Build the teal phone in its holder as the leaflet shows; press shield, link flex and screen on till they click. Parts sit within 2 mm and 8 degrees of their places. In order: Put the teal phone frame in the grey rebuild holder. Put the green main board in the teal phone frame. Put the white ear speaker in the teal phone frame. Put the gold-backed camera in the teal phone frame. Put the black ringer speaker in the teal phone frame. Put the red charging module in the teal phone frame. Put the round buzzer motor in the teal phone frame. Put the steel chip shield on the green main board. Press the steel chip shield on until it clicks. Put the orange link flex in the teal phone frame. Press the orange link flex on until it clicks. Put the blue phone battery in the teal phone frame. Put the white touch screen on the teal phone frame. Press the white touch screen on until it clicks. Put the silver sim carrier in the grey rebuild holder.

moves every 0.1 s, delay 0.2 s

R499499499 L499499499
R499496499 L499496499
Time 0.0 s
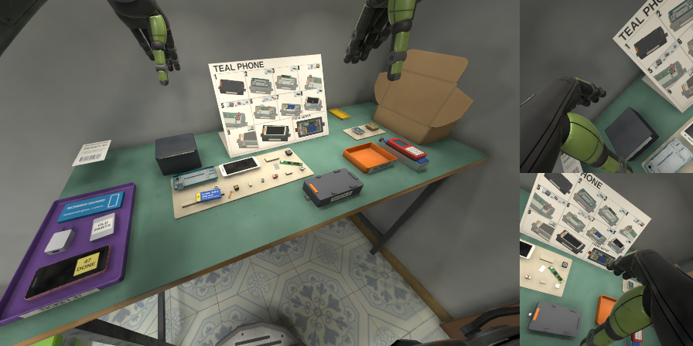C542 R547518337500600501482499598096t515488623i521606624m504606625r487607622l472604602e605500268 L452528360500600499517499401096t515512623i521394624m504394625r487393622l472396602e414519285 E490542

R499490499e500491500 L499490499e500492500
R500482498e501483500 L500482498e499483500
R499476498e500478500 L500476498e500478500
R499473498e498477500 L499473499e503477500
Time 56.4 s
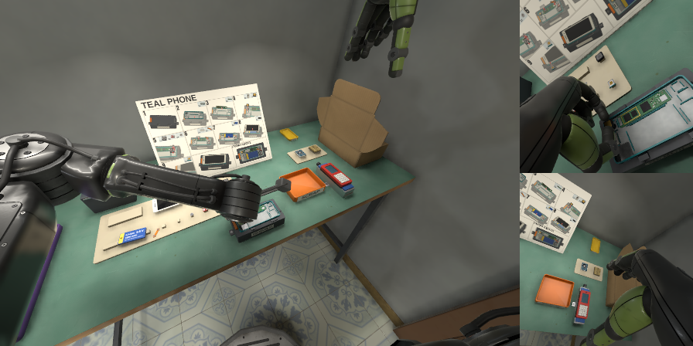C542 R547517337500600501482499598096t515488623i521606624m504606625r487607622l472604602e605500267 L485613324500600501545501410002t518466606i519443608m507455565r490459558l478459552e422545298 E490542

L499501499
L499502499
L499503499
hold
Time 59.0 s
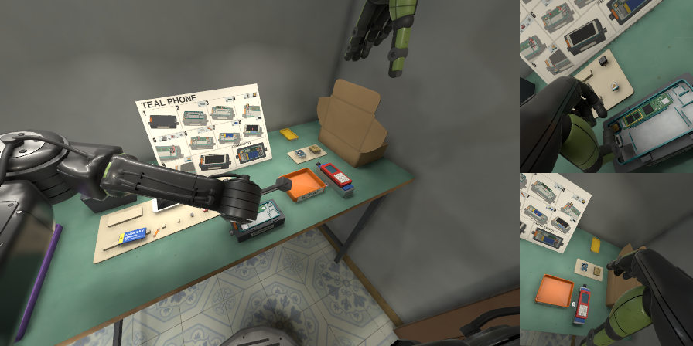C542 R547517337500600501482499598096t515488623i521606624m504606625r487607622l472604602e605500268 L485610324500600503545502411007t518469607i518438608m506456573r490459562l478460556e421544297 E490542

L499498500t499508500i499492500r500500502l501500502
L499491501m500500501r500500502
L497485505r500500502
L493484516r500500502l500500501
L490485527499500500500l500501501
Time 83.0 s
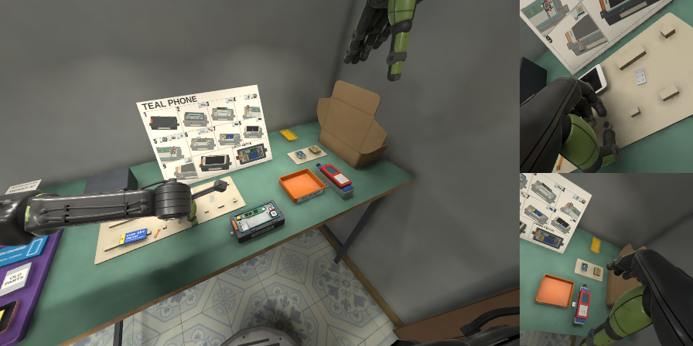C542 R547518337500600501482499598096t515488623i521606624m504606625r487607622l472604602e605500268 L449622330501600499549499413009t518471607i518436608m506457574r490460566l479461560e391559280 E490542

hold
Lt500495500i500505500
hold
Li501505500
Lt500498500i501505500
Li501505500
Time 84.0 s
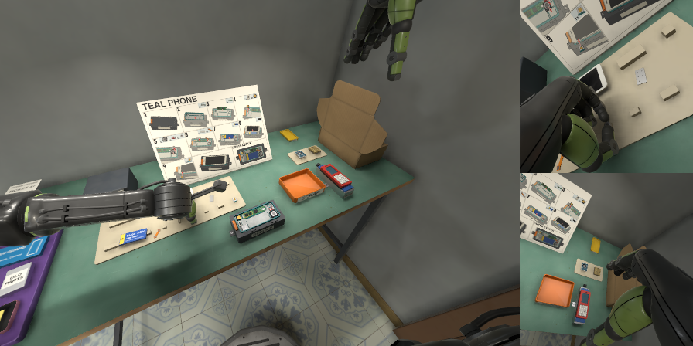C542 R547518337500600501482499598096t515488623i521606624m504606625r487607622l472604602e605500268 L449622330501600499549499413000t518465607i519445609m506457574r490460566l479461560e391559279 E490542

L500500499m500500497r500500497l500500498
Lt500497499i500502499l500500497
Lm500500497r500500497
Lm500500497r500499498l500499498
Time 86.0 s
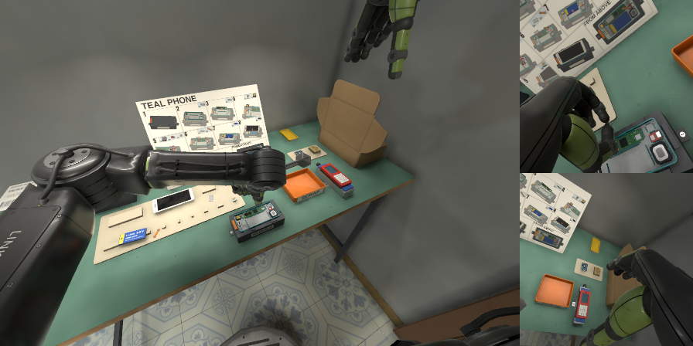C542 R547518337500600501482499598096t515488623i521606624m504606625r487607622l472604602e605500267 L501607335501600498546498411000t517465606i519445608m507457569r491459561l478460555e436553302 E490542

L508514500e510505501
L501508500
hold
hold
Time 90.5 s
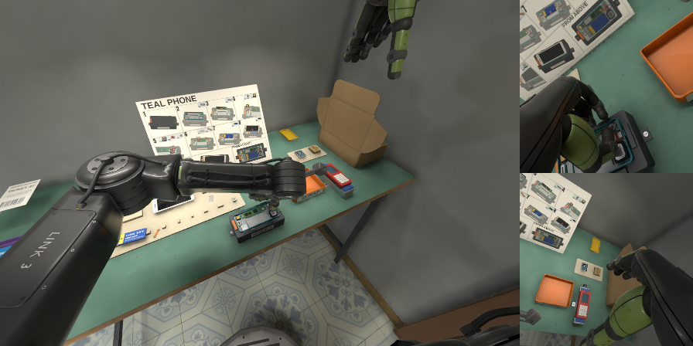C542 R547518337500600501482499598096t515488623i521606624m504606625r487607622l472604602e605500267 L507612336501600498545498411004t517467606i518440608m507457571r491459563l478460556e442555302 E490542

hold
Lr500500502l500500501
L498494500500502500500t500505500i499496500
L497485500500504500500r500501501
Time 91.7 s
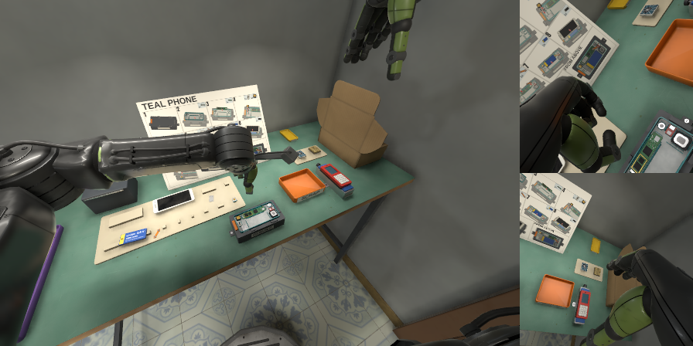C542 R547518337500600501482499598096t515488623i521606624m504606625r487607622l472604602e605500267 L491596340500600498486498401010t517471606i517435608m507457574r490460566l479461559e413548295 E490542

L470503507500532500500
L470506507501532500500
L470510507501532500500
L471514507500532500500
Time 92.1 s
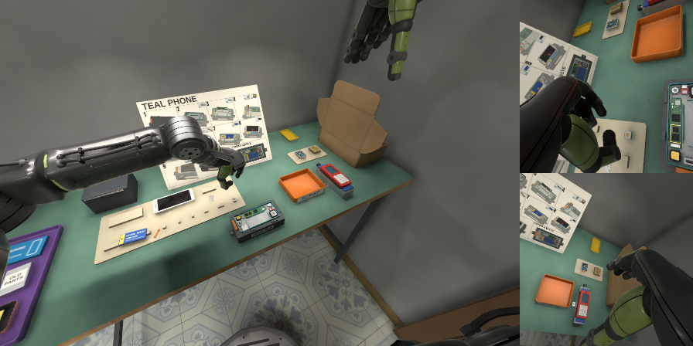C542 R547518337500600501482499598096t515488623i521606624m504606625r487607622l472604602e605500267 L479598344500600499442499419010t517471606i517435608m507457574r490460566l479461559e399554286 E490542

L471519507500532500500
L471525507500533500500
L474529506501530500500
L480532505501524500500
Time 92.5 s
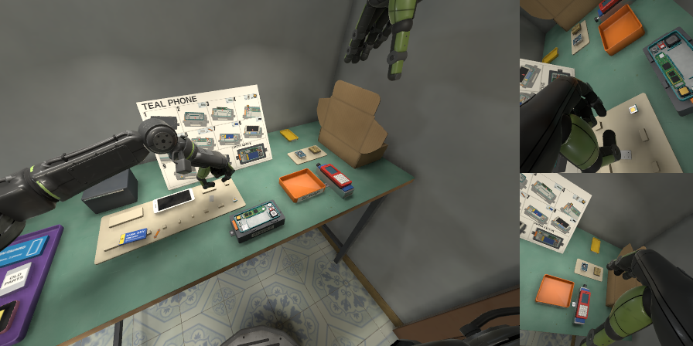C542 R547518337500600501482499598096t515488623i521606624m504606625r487607622l472604602e605500267 L466607348500600498411499455010t517471606i517435608m507457574r490460566l479461559e395563283 E490542

L487529503500516500500e507513503
L493522501500508500500
L497512499
L499504499501501500500
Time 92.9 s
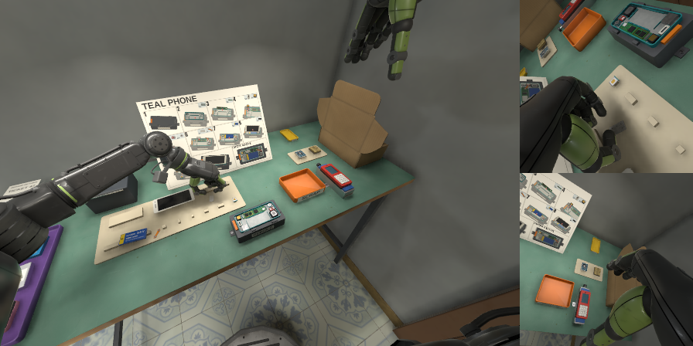C542 R547518337500600501482499598096t515488623i521606624m504606625r487607622l472604602e605500267 L460619349501600499402500479010t517471606i517435608m507457574r490460566l479461559e397569283 E490542

hold
hold
hold
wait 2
L501501498
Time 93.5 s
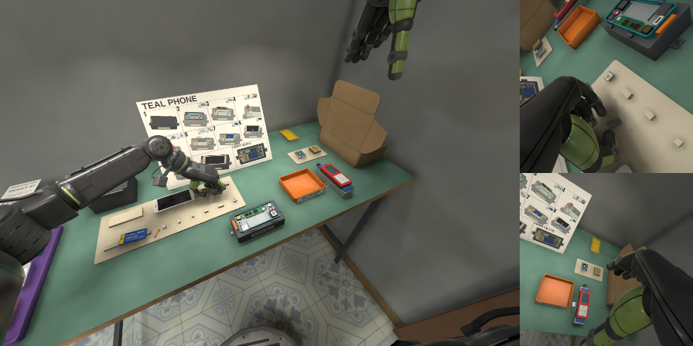C542 R547518337500600501482499598096t515488623i521606624m504606625r487607622l472604602e605500267 L459620349501600499402500480010t517471606i517435608m507457574r490460566l479461559e397570283 E490542

L501503498500500499500
L501505499500500498500
L500504500
L500504499
L500505499
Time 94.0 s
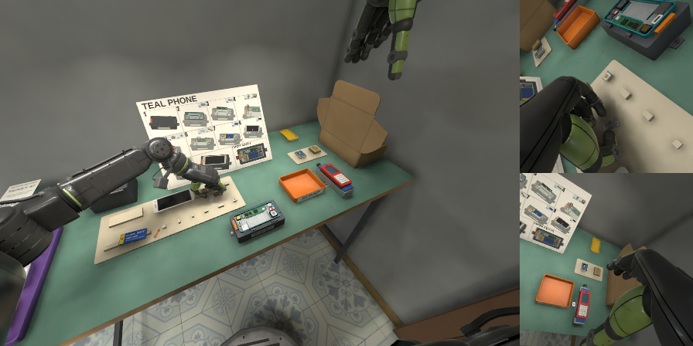C542 R547518337500600501482499598096t515488623i521606624m504606625r487607622l472604602e605500267 L460622349502600499402502480010t517471606i517435608m507457574r490460566l479461559e398571283 E490542

L500505499
L500503499
L500499499
hold
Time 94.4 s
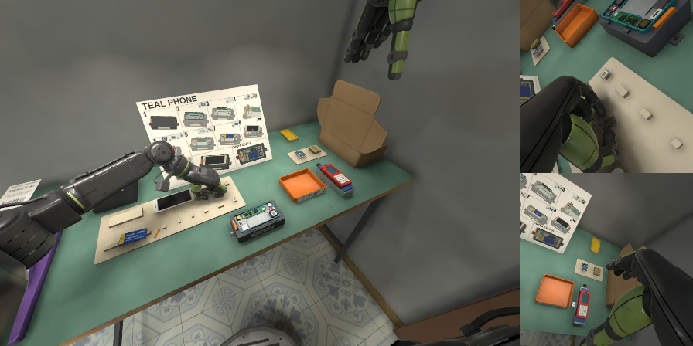C542 R547518337500600501482499598096t515488623i521606624m504606625r487607622l472604602e605500267 L460624349502600500402502480010t517471606i518435608m507457574r490460566l479461559e398572283 E490542

L499499499
hold
hold
hold
Lt500495500i501505500
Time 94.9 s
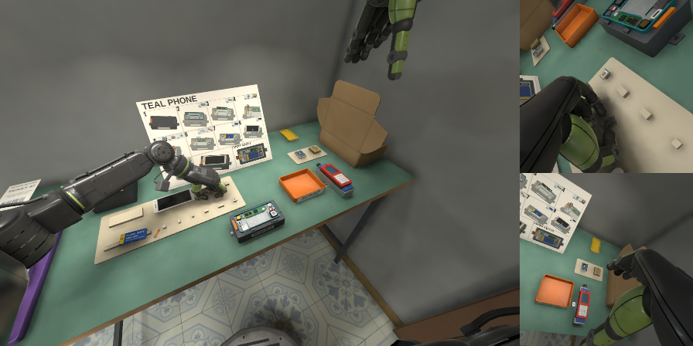C542 R547518337500600501482499598096t515488623i521606624m504606625r487607622l472604602e605500267 L460624349502600499402502480010t517471606i517435608m507457574r490460566l479461559e398572283 E490542

hold
Li501505500
L500500499i500505500
Lt500499500i500505500
Lt500501500i500501500
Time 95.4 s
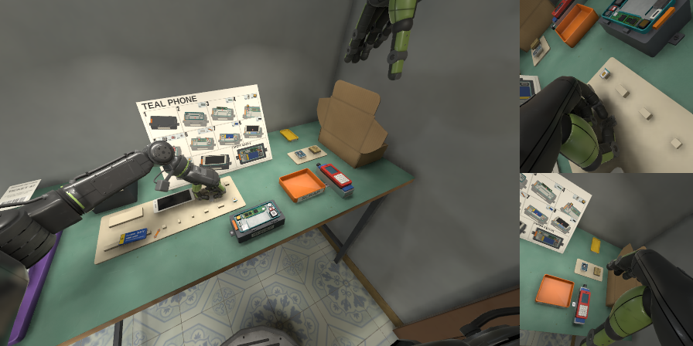C542 R547518337500600501482499598096t515488623i521606624m504606625r487607622l472604602e605500267 L460624349502600499402502480003t517467606i518441608m507457574r490460566l479461559e398572283 E490542

Lt500500499i500501499r500500499l500500499
Lt501497498i501502498m500500497r500500497l500500497
hold
Lt501496499i501504499m500500497r500500497l501500497
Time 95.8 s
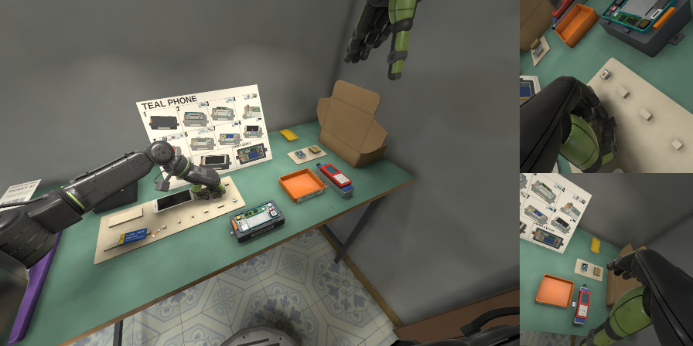C542 R547518337500600501482499598096t515488623i521606624m504606625r487607622l472604602e605500267 L460624349502600499402502480003t517467606i518442607m507457573r490460565l479461558e398572283 E490542

Lt500497499m500500497r500500497l501499498
Lm500500497l501499498
Lm500500497r500500497l500500498
L500497499m500500497l500500498
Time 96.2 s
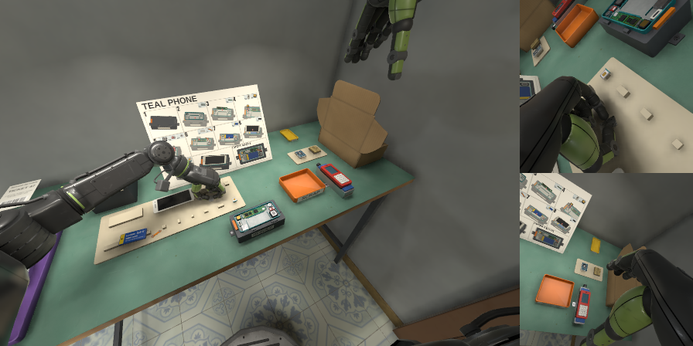C542 R547518337500600501482499598096t515488623i521606624m504606625r487607622l472604602e605500267 L460624349502600499402502480002t518467606i519442608m507457569r490460561l479460555e398572283 E490542

L500489499500499500500
L501480498501497500500t500497498i500504498m500499498r500499498l500499499
L506472494501489500500
L512468490500480500500
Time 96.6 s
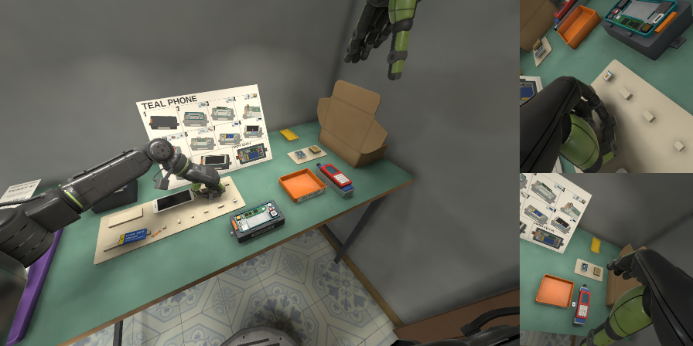C542 R547518337500600501482499598096t515488623i521606624m504606625r487607622l472604602e605500267 L460620349502600500402502478003t518467607i519442608m507457566r490460559l479460553e397571283 E490542

L516472487500473500500m500499499r500498499l500499499
L518478486500470500500e491476495
L519483486499468500500e495478498
L519486486499468500500
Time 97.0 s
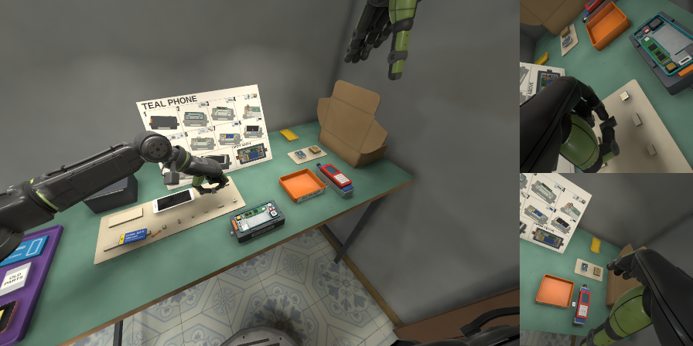C542 R547518337500600501482499598096t515488623i521606624m504606625r487607622l472604602e605500267 L467608344501600501417501444003t518467607i518442608m507455565r490458557l478458552e392562280 E490542

L520489486499468500500
L520490487500467499500
L519494487500467499500
L519496486499468500500
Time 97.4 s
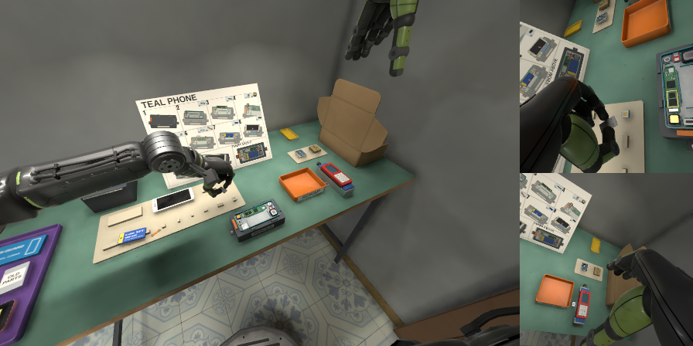C542 R547517337500600501482499598096t515488623i521606624m504606625r487607622l472604602e605499268 L476603339501600500453500412003t518467607i518442608m507455564r490458557l478458552e395555283 E490542

L519498486499468500500
L519500486499468500500
L519504486499468500500
L518509486499469500500
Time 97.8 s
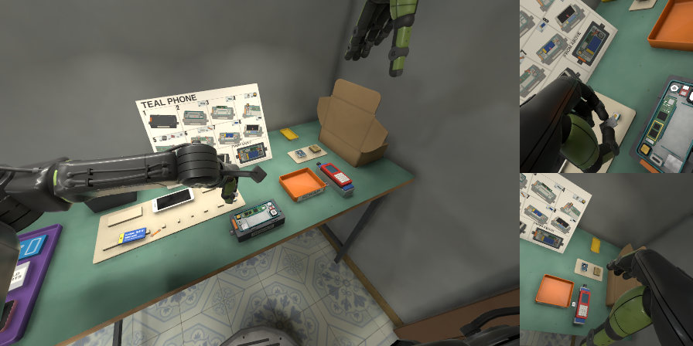C542 R547517337500600501482499598096t515488623i521606624m504606625r487607622l472604602e605499267 L484602333501600499500499400003t518467607i518442608m507455564r490458557l478458552e408553292 E490542

L515514488499473500500e538506516
L511517491500479500500e530501510
L506517494500487500500e519498506
L502514496500494500500e510500503
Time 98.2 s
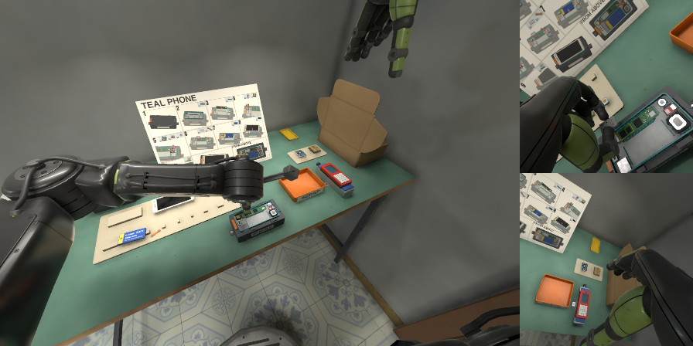C542 R547518337499600501482499598096t515488623i521606624m504606625r487607622l472604602e605500267 L491609328501600498539498408003t518467607i518442608m507455564r490458557l478458552e424556299 E490542

L500507498
hold
L499499499
hold
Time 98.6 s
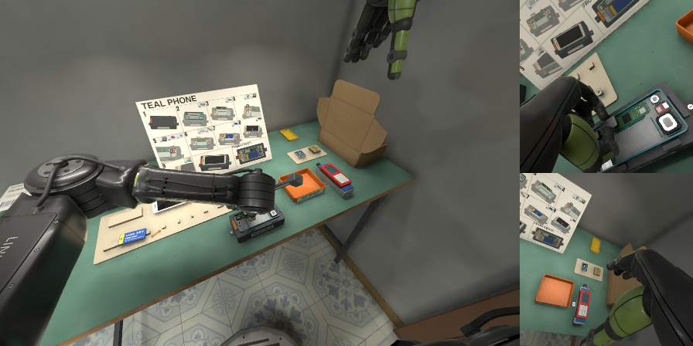C542 R547518337500600501482499598096t515488623i521606624m504606625r487607622l472604602e605500267 L492613327501600498544498410003t518467607i518442608m507455564r490458557l478458552e426556300 E490542

hold
L499500499501501500500
L500501499
L500502499501501500500
L500502499
L499502499
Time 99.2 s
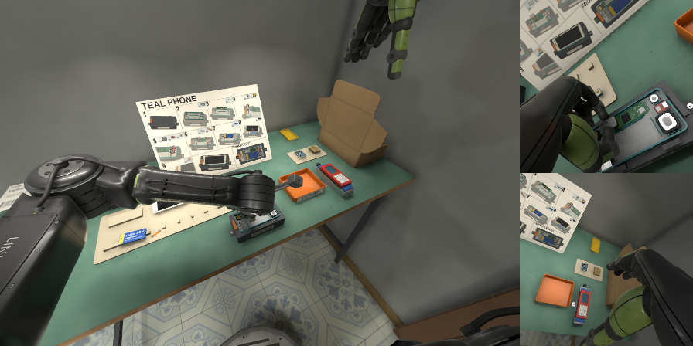C542 R547518337500600501482499598096t515488623i521606624m504606625r487607622l472604602e605500267 L492614327501600499543499410003t518467607i518442608m507455564r490458557l478458552e426556300 E490542

L499502499
L499501499
hold
Lt499497498i501505497
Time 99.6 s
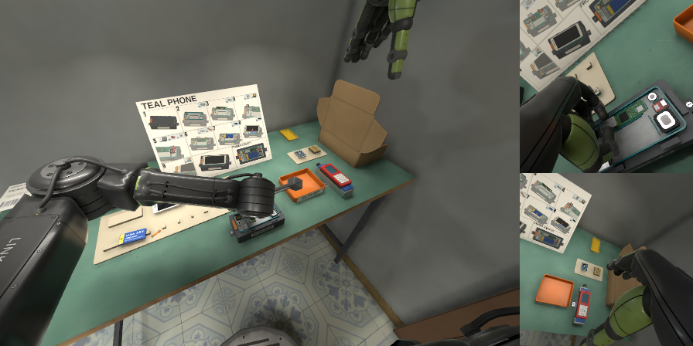C542 R547518337500600501482499598096t515488623i521606624m504606625r487607622l472604602e605500267 L492615327501600499543499410003t518467607i518442608m507455564r490458557l478458552e426557300 E490542

hold
hold
Lt500498499i501503498
Lt500499500i500501500
Lt501501500i500499500
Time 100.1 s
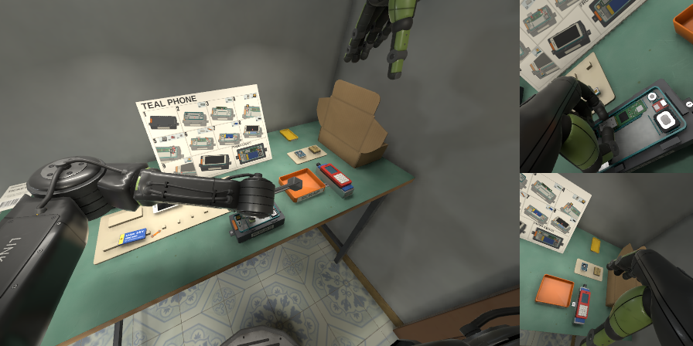C542 R547518337500600501482499598096t515488623i521606624m504606625r487607622l472604602e605500267 L492615327501600499543499410003t517467607i518442608m507455564r490458557l478458552e426557300 E490542

Lt500504500i499496500
hold
Lt500501500i500496500m500501504r500501502l500501501
Li500498500m500501506r500501504l501502505
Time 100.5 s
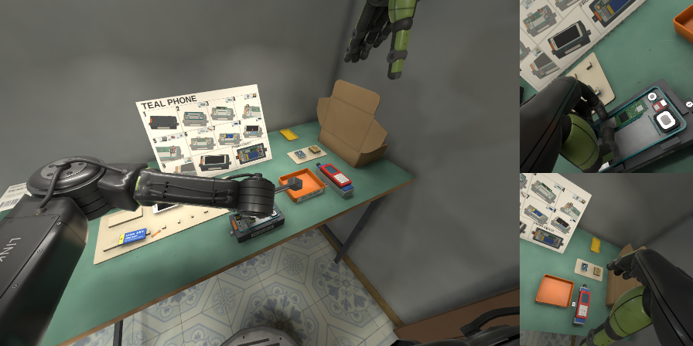C542 R547518337500600501482499598096t515488623i521606624m504606625r487607622l472604602e605500267 L492615327501600499543499410007t518469607i518440608m507455564r490458557l478458552e426557300 E490542

Lm500500506
Lm500500505l500501502
L499497499m499500504r500500502l500500502
L499495499500501500500
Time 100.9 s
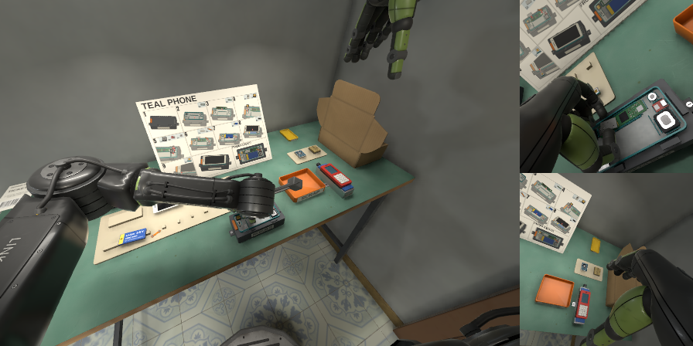C542 R547518337500600501482499598096t515488623i521606624m504606625r487607622l472604602e605500267 L492615327501600499543499410008t518469607i518437608m507456570r490459561l479460556e426557300 E490542

L499495499500505500500r500500502
L500497499500510500500m500500501r500500502l500500502
L500498499500515500500
L499498499500520500500r500500502
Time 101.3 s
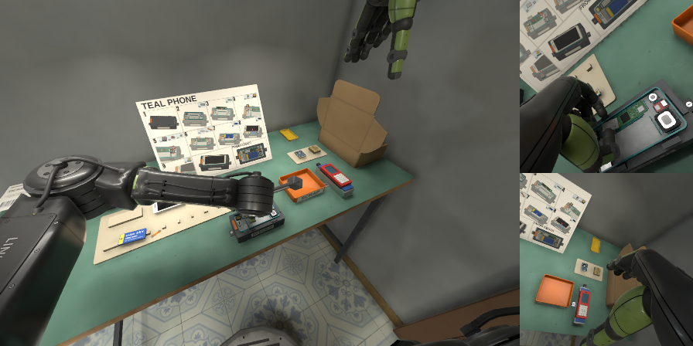C542 R547518337500600501482499598096t515488623i521606624m504606625r487607622l472604602e605500267 L492614327501600499538499408008t518469607i518437608m506456574r490459563l478460558e424556299 E490542

L499498499500525500500e481495493
L500498500500528500500r500501501
L500498500501528500500r500501501
L500498499500528500500
